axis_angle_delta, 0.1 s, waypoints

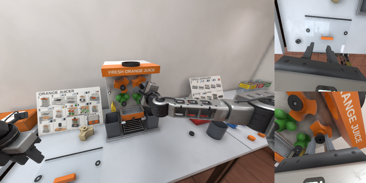R 613 -83 345, 99 17 0, 6 -33 94, 30. L 353 341 193, 15 0 -99, 0 -100 0, 42. Base. Camera 132 -8 542, 90 -8 -42, -9 -100 0

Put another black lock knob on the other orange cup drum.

right position: 0.8 0.2 0.0; rotation: -0.73 -0.39 0.56 0.7; gripper: 0.0
left position: -0.1 -0.1 0.1; rotation: 0.77 -0.46 -0.44 0.4
base: 0.0 0.0 0.0
